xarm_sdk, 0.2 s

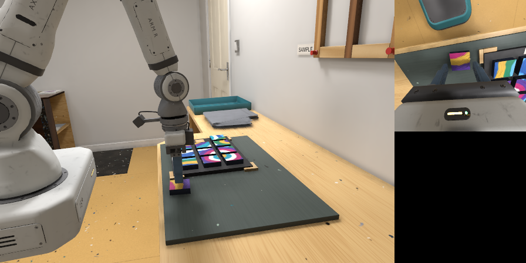R 392 59 863, 1 0 -100, 16 99 0, 60. Base. Camera 311 -566 1156, 21 94 -28, 97 -23 -6
arm.set_servo_cartesian([391.9, 59.4, 862.5, -180.0, 0.3, 170.8])
arm.set_gripper_position(466)
base.move(0.0, 0.0, 0.0)

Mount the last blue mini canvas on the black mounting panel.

arm.set_servo_cartesian([391.0, 59.4, 855.3, -179.9, 0.3, 170.8])
